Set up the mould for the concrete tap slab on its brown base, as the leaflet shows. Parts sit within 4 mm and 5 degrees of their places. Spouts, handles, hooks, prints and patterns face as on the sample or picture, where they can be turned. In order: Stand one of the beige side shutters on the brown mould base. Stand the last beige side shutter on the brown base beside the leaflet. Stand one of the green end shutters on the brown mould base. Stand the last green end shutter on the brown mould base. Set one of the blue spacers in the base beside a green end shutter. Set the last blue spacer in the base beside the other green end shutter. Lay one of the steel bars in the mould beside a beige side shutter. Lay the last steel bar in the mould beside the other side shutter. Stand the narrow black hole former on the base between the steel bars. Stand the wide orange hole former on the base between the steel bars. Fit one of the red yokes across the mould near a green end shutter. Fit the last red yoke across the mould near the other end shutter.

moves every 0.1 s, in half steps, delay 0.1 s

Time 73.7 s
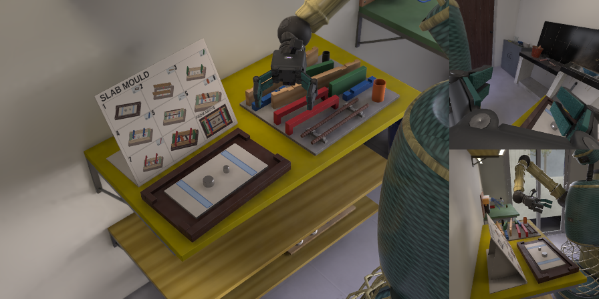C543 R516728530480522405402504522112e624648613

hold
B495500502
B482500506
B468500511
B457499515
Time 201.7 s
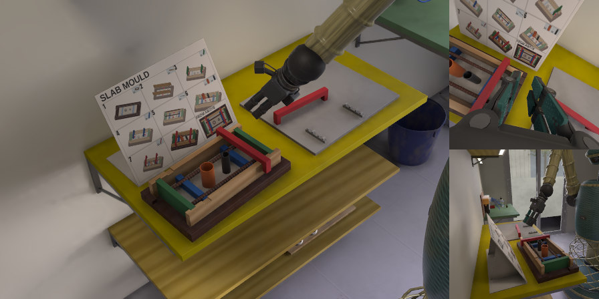C543 R506750560449579535554498584025e616616532

R544512556500464500500e565510593
R540512545500464497500e550510567
R537516540500464497500e526502525
R532518539498464496500e491494479
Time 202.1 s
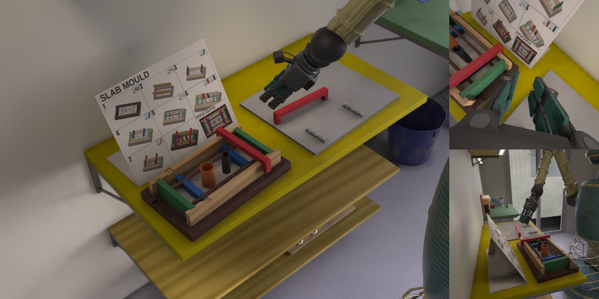C543 R515753572442579519529499596029e627617547

R531520535499464492500e469492457
R528518532499466492500e462496462
R529522533499466492500e465504480
R529522533501466490500e467510495
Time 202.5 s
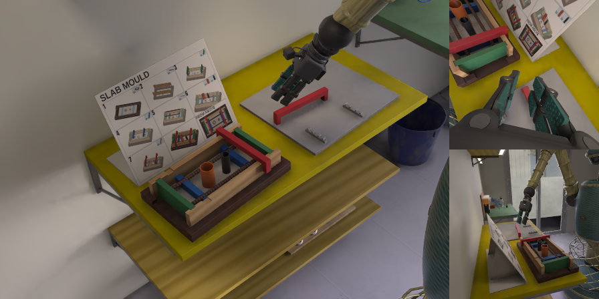C543 R521757580444583502502499600029e621617541

R528522529502466489500e469512502
R525522529502466489500
R523522528502466489500
R523522528502466489500
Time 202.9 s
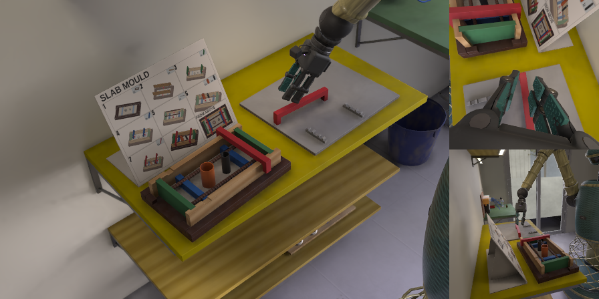C543 R527762586452587489475499597029e615620544

R523520525505468488500
R523520523505470488500
R518516519504472490500
R514514517504478493500
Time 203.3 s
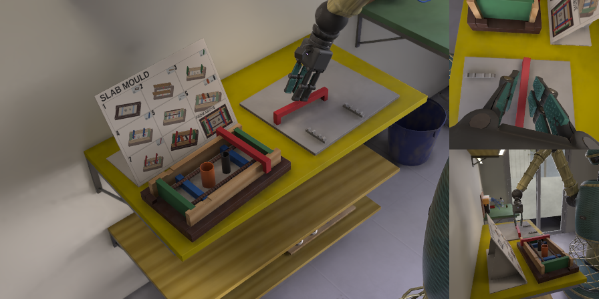C543 R532766591463591481453499588029e609623547

R509512514505484494500
R508506507504488495500
R503502503
R502502501500498500500
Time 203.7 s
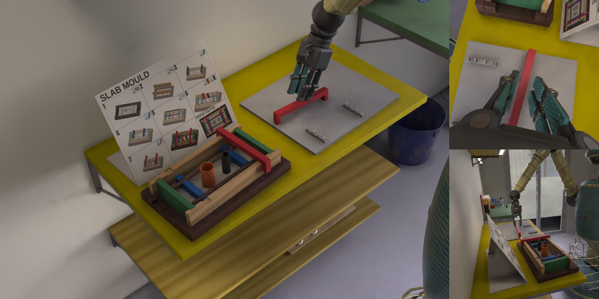C543 R533768593468593480445499583029e607625548

hold
hold
hold
hold
R500510500
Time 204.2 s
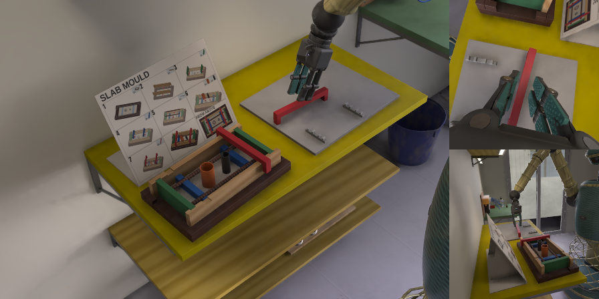C543 R534768593468593480445499583029e607625548

R498520499501500498500
R498528499
R498530499
R500526500
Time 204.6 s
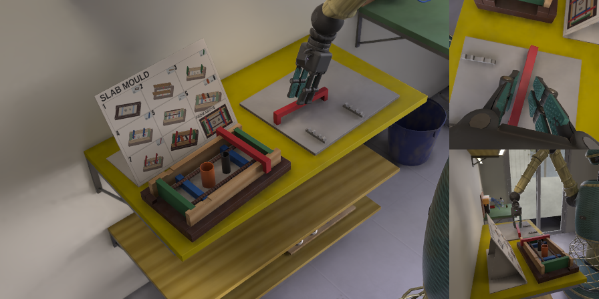C543 R533773593469593481444499583029e605627551

R500520500500500500471
R500512500
R500506500
hold
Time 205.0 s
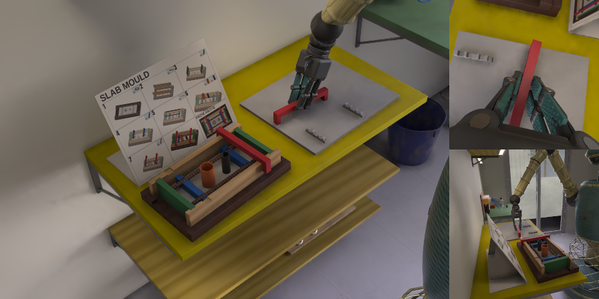C543 R533777593469593480444499583017e604629553

hold
hold
hold
R498488499
R497472497499502502500
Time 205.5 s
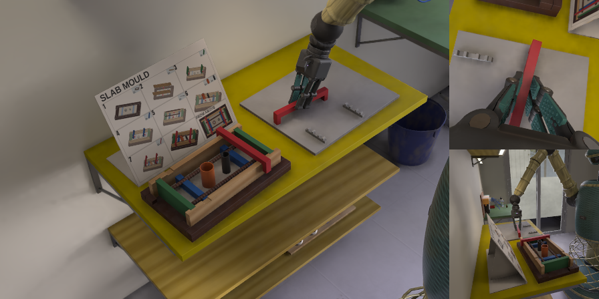C543 R533776593469593480444499583016e605628552

R489450488496508507500
R480438477494516510500
R469438468491522513500
R462446459490526518500
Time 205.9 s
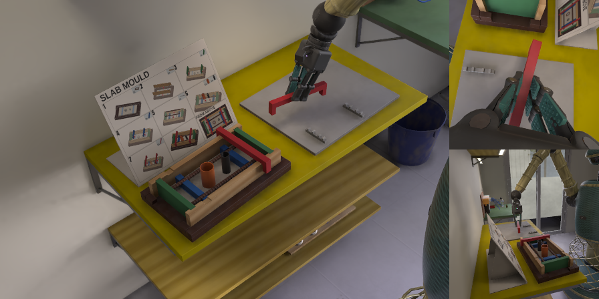C543 R529764589460590480454499589016e612623547

R459454456492528522500
R457460458492530522500
R454466455493530520500
R451470452496530520500
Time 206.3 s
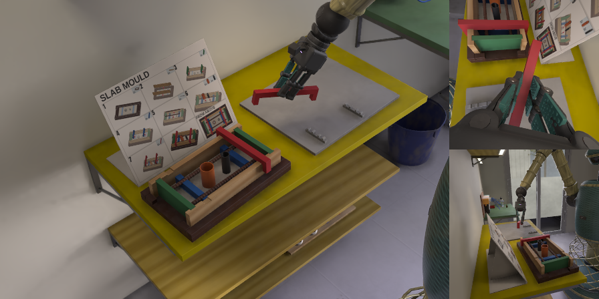C543 R519756579443581487475499597016e623619549

R451472452497530519500
R454474455497528516500
R460480457498524511500
R466484465501522508500
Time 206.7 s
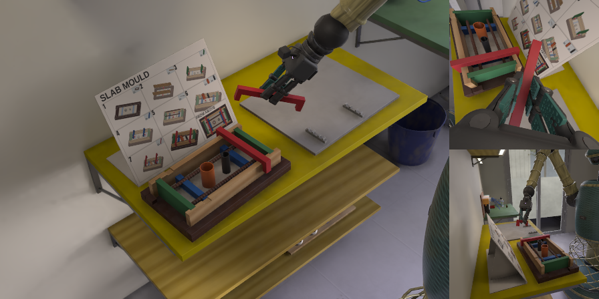C543 R509751569433574499497499600016e634624564

R469486468501520508500e540574625
R468486467499520507500e510564589
R451480452501526508500e472544547
R439478439501532508500e433516500
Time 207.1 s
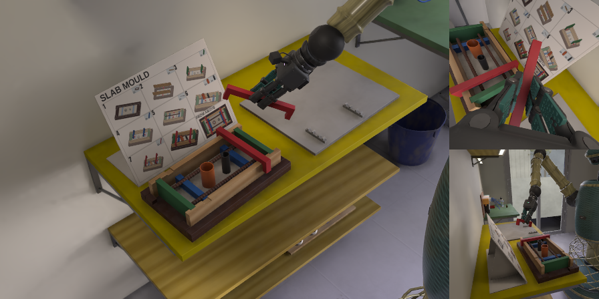C543 R502747561430571511515499599016e636636582

R431480430502534504500e406490456
R431484424500534500500e395476422
R431484424498534496500e395472401
R430486426497534492500
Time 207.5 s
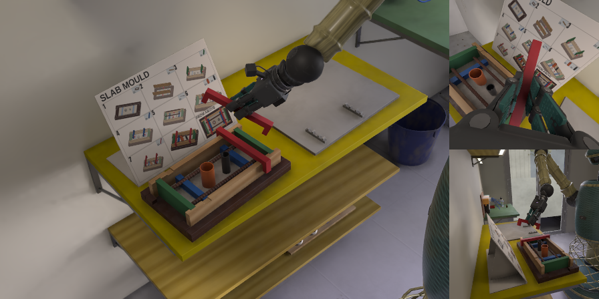C543 R486743545435570530540498592016e614632566

R430490426493532486500
R430492426490528484500
R433496428486526483500
R436500431485524481500
